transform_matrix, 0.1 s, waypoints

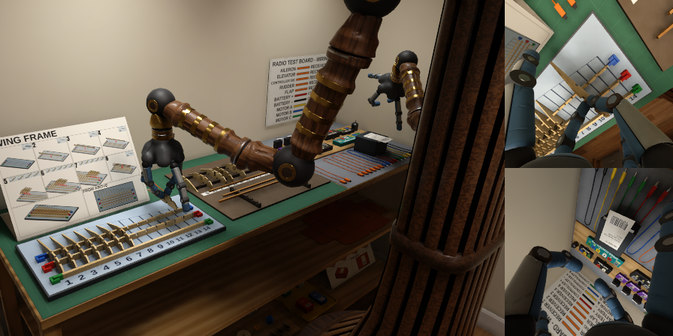R 519 -622 1008, 49 -42 -77, 42 88 -22, 37, tips 0 -29 163, 146 0 157, 0 28 163, -146 0 158. L 559 474 871, 0 0 -100, 2 -100 0, 0, tips 0 7 178, 121 0 175, 0 -9 178, -116 0 177. Base. Camera -478 1077 1483, 67 -62 -40, -66 -75 5
right matrix: -0.766 0.420 0.486 0.519 0.216 0.881 -0.421 -0.622 -0.605 -0.217 -0.766 1.008; gripper: 0.037; thumb: 0.000 -0.029 0.163; index: 0.146 0.000 0.157; middle: 0.000 0.028 0.163; ring: -0.146 0.000 0.158
left matrix: 1.000 0.017 -0.002 0.559 0.017 -1.000 -0.001 0.474 -0.002 0.001 -1.000 0.871; gripper: 0.000; thumb: 0.000 0.007 0.178; index: 0.121 0.000 0.175; middle: 0.000 -0.009 0.178; ring: -0.116 0.000 0.177
base: 0.000 0.000 0.000

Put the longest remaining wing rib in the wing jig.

right matrix: -0.763 0.419 0.493 0.518 0.214 0.883 -0.418 -0.623 -0.610 -0.213 -0.763 1.008
left matrix: 1.000 -0.002 0.001 0.544 -0.002 -1.000 0.006 0.536 0.001 -0.006 -1.000 0.871; thumb: 0.000 -0.021 0.155; middle: 0.000 0.033 0.141
base: 0.000 -0.001 0.000
